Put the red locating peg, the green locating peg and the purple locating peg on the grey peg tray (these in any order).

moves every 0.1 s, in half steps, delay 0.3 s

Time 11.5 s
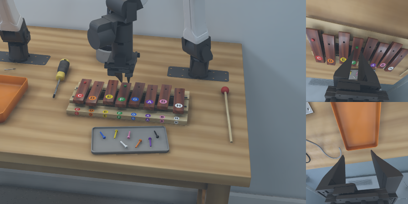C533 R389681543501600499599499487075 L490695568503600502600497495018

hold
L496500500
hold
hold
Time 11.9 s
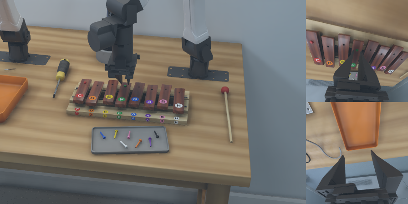C533 R389681543501600499599499487075 L490696569503600502600498496018

L496506500
L494514501498500502500
L496518502
L496518502
L496512500500498502500
hold
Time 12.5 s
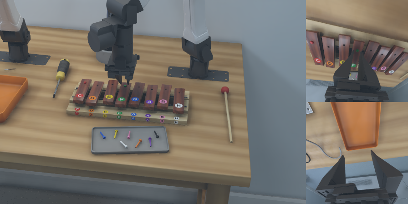C533 R389681543501600499599499487075 L490697569502600503600498496018

hold
hold
hold
L496504500500498500482
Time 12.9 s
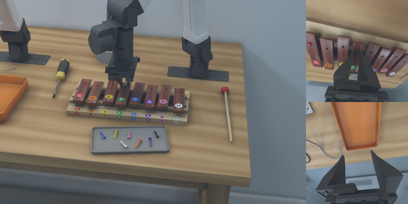C533 R389681543501600499599499487075 L490699569502600503600498496018

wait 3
L496502500500498502497
hold
hold
L496502500500498502508
hold
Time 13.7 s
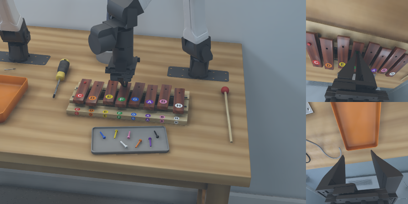C533 R389681543501600499599499487075 L490699569502600503600498496007

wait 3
L498498502502498500500
L500492504
L502486504
L503478506
L505474506502498498500
L505468508
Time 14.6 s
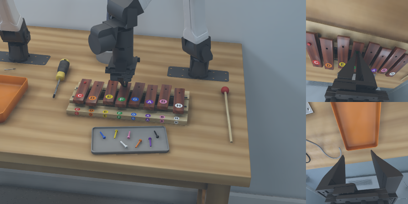C533 R389681543501600499599499487075 L490698569502600503600498496007

L503464506
L503460506
L500460504502498500500
L500462504
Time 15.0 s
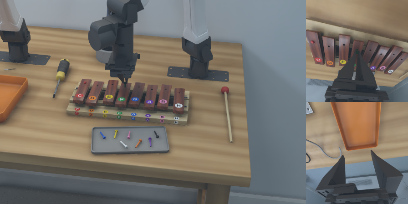C533 R389681543501600499599499487075 L490695569502600502600498496007

L500472504
L503482506502500500500
hold
hold
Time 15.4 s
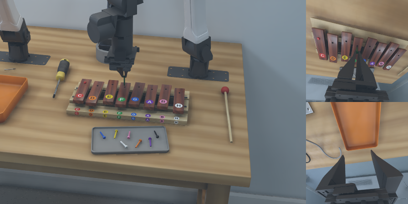C533 R389681543501600499599499487075 L489690569502600502600499496007

L500496504
hold
hold
L502496484496500500500
L508494461488502499500
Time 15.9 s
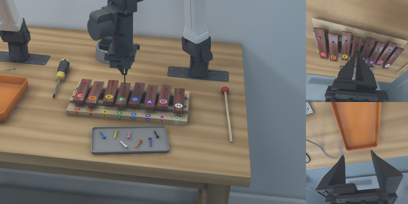C533 R389681543501600499599499487075 L490688569502600503600498496007

L516492424476500503500
L524492393462496504500
L535494367452492503500
L540496353446490504500
L545504344442488502500
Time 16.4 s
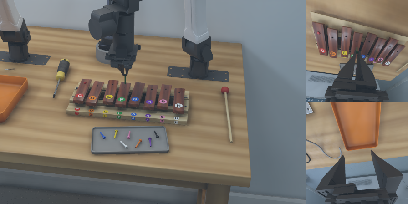C533 R389681543501600499599499487075 L491688564501600498600499498007

L542510340442488502500
L541520346444488502500
L537528359448490502500
L532540388458492499500
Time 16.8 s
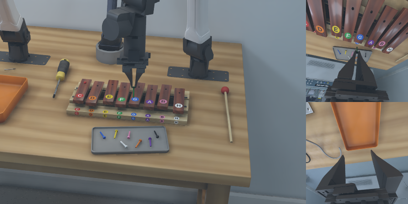C533 R389681543501600499599499487075 L496688548500598480600501505007

L525546417468494498500
L514544442
L506536463486500500500
hold
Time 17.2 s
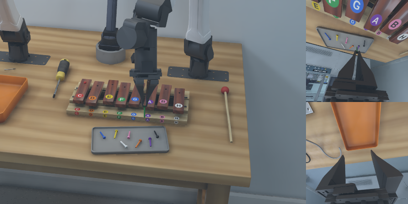C533 R389681543501600499599499487075 L504693529504591459599502512007

L496510482494502501500
hold
hold
hold
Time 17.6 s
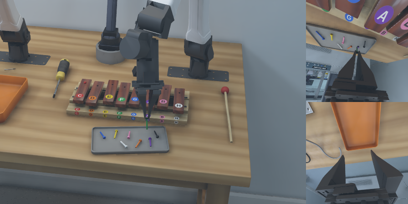C533 R389681543501600499599499487075 L506699525505589454599502513007

hold
L499504488496500500500
L498510482
L498518482
L500524486498502500500
L501522492
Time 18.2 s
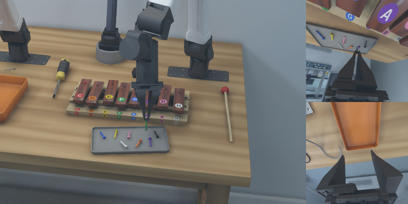C533 R389681543501600499599499487075 L505699524504588453599502513007

L502520496500502500500
hold
L500508496498502500511
hold
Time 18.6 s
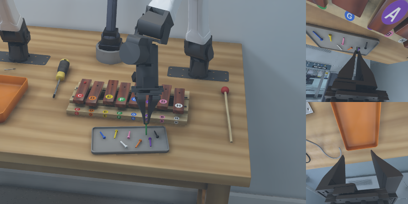C533 R389681543501600499599499487075 L506702523505588453599502513007

hold
L498500496
hold
hold
